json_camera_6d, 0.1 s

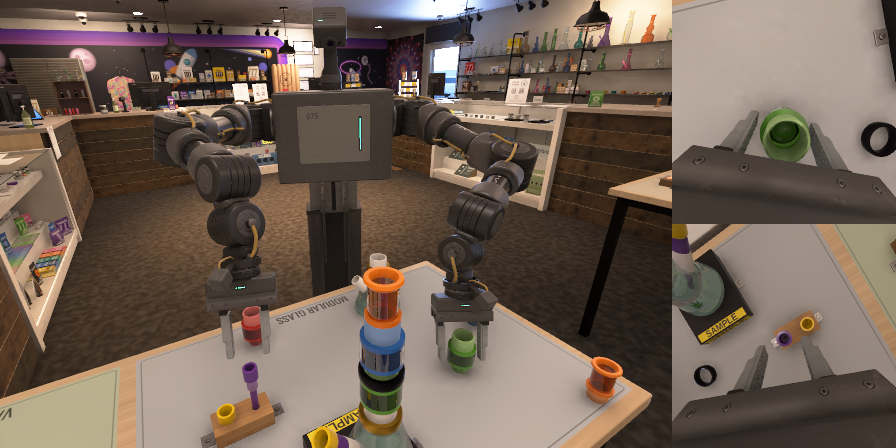R -147 208 589, 9 100 3, -99 9 -14, 48. L 255 263 712, 3 100 6, -100 3 2, 69. Base. Camera 561, -3 -92 -38
{"right": {"position": [-0.147, 0.208, 0.589], "rotation": [0.146, 0.016, -0.989, -0.985, 0.093, -0.144], "gripper": 0.048}, "left": {"position": [0.255, 0.263, 0.712], "rotation": [-0.017, 0.061, -0.998, -0.999, 0.026, 0.019], "gripper": 0.069}, "base": [0.000, 0.000, 0.000]}

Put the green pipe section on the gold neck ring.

{"right": {"position": [-0.147, 0.208, 0.589], "rotation": [0.146, 0.016, -0.989, -0.985, 0.093, -0.144], "gripper": 0.048}, "left": {"position": [0.255, 0.263, 0.712], "rotation": [-0.017, 0.061, -0.998, -1.000, 0.025, 0.018], "gripper": 0.045}, "base": [0.000, 0.000, 0.000]}
